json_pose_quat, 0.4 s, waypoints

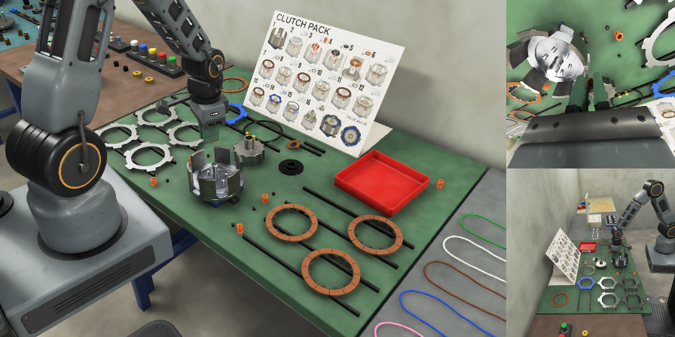R 417 105 118, 1 1 -100, 25 97 1, 12. Base. Camera -58 -631 703, 50 60 -62, 77 -64 -1
{"arm": {"position": [0.417, 0.105, 0.118], "rotation": [0.003, 0.125, 0.992, 0.005], "gripper": 0.012}, "base": [0.000, 0.000, 0.000]}

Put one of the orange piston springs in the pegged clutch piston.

{"arm": {"position": [0.359, 0.059, 0.094], "rotation": [0.000, 0.189, 0.982, 0.002], "gripper": 0.008}}
